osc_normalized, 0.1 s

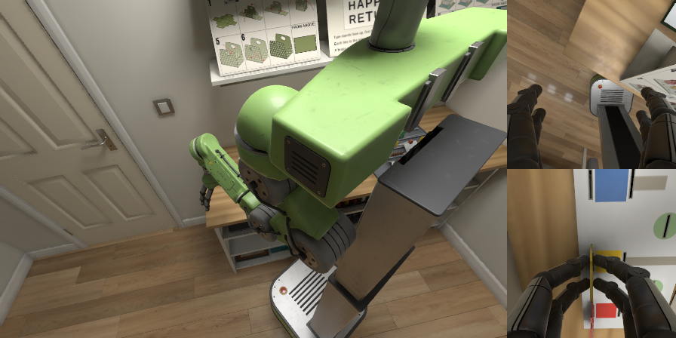R 633 -203 60, 0 -1 -100, -91 41 0, 1, tips 18 -8 146, 18 9 146, -18 9 146, -18 -8 147. L 404 218 219, 0 0 -100, 0 -100 0, 126, tips 18 74 147, 18 -74 147, -18 -74 147, -18 74 147. Base. Camera -146 394 932, 58 -37 -73, -61 -78 -10

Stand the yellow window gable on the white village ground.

[0.000, 0.000, 0.000, 0.000, 0.000, 0.000, 0.83, 0.000, -0.027, 0.000, 0.000, 0.032, 0.001, 0.000, 0.032, 0.001, 0.000, -0.033, 0.000, 0.000, 0.000, 0.000, 0.000, 0.000, 0.000, -1.00, 0.000, 0.000, 0.000, 0.000, 0.000, 0.000, 0.000, 0.000, 0.000, 0.000, 0.000, 0.000, 0.000, 0.000, 0.000]
